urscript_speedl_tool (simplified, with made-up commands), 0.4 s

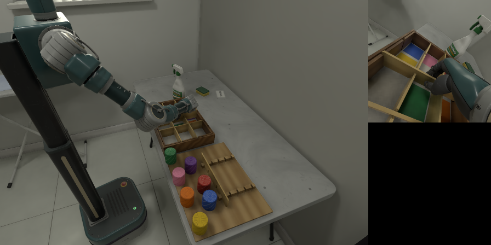R -47 755 978, -13 99 8, -34 -12 93, 0, tips 17 40 124, 24 54 125, 4 54 125, -10 43 56, -22 42 51. Base. Camera 815, 0 63 78, 100 0 0

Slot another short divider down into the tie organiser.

speedl(in_tool([0.000, -0.001, 0.019, 0.00, 0.00, 0.00]), a=5)
rq_move(255)
set_thumb([0.000, 0.000, 0.000])
set_index([0.000, 0.000, 0.000])
set_middle([0.000, 0.000, 0.000])
set_ring([0.000, 0.000, 0.000])
set_little([0.000, 0.000, 0.000])
set_base([0.000, 0.000, 0.000])
